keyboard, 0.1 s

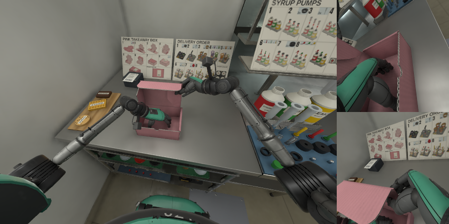R 40 323 436, -81 58 3, 8 6 100, 2, tips 15 34 122, 21 51 124, 4 53 124, -12 56 121, -28 52 109. L -51 492 345, 2 100 2, -96 2 -28, 90, tips 15 6 125, 21 -99 125, 4 -100 125, -12 -100 122, -28 -100 105. Base. Head 7 42. Camera 508, 0 73 68, 100 0 0

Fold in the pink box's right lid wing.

R> x2 thumb 0 -2 0 index 0 2 0 L> x3 thumb 0 1 -1
